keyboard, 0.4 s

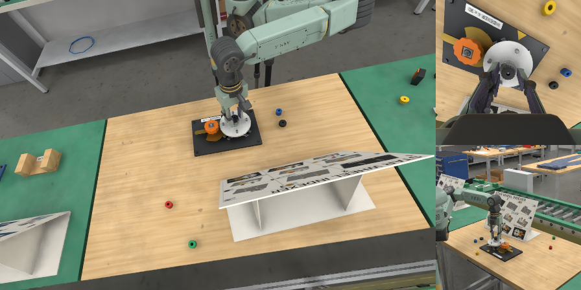R -25 583 435, 0 100 0, 85 0 53, 34. Base. Camera 674, -12 86 49, 99 14 0

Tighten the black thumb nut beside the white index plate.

> q48
